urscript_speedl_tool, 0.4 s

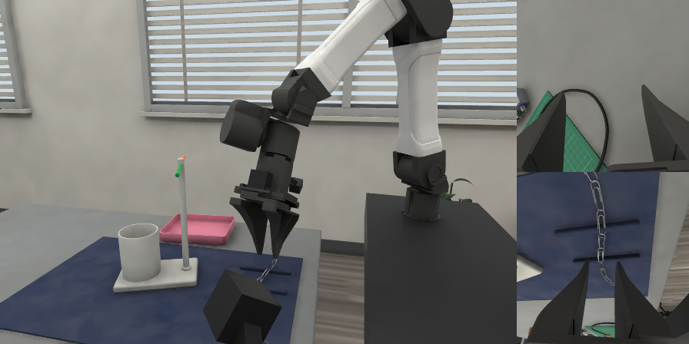R 19 255 491, -21 90 -39, 88 0 -48, 26. L -83 221 96, -67 65 36, 73 47 50, 75. Camera 1106, 0 24 97, 100 -1 0

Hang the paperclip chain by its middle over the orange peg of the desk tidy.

speedl(in_tool([-0.005, -0.008, 0.060, 0.02, -0.04, 0.00]), a=5) # right
rq_move(180) # right
speedl(in_tool([0.000, 0.000, 0.000, 0.00, 0.00, 0.00]), a=5) # left
rq_move(0) # left
